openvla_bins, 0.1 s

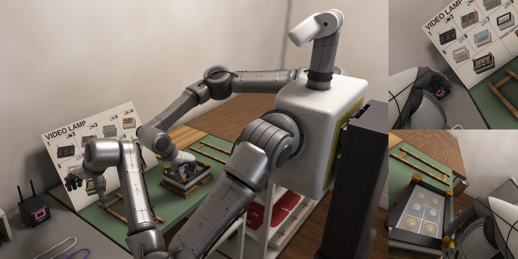R -36 187 1303, 2 89 46, 86 -25 45, 13, tips 16 35 134, 27 67 136, 7 61 134, -11 47 60. L -318 206 1070, 0 89 45, 78 29 -56, 104, tips 7 24 126, 25 -126 126, 7 -126 127, -11 -127 123. Base. Camera 830, 1 -89 -45

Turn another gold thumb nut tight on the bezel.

128 127 128 127 141 134 0 128 128 128 128 128 128 128 128 128 128 128 128 128 128 128 128 128 128 255 128 128 128 128 128 128 128 128 128 128 128 128 128 128 128
